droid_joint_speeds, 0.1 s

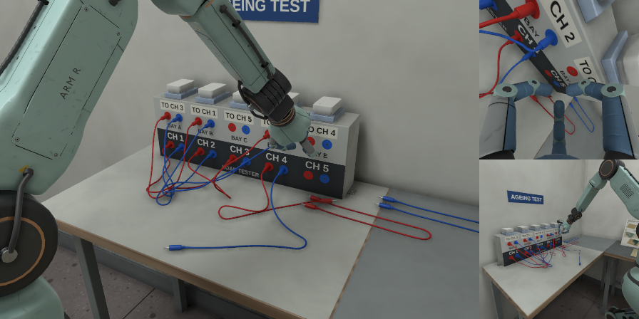R joints 6 23 105 105 9 -51, 629 -39 159, 69 5 -72, 42 -84 34, 24, tips 0 -20 133, 17 10 133, -17 10 133. Torso joints 218. Base. Camera -153 -468 546, 71 56 -43, 61 -79 -3

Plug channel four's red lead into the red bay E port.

[0.49, 0.02, 0.14, -0.90, 0.95, -0.24, 0.82, 0.000, 0.000, 0.000, 0.000, 0.000, 0.000, 0.000, 0.000, 0.000, 0.000, 0.000, 0.000, 0.00]
